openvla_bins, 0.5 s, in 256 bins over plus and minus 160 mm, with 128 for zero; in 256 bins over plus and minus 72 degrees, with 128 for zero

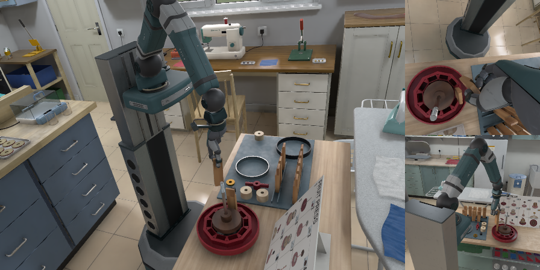R 63 105 1065, 31 95 -7, -18 13 97, 0, tips 23 55 117, 22 67 93, 4 69 100. Base. Camera 1699, -14 -84 -53

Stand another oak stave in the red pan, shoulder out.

127 185 147 128 132 130 0 128 128 128 128 128 128 128 128 128 128 128 128
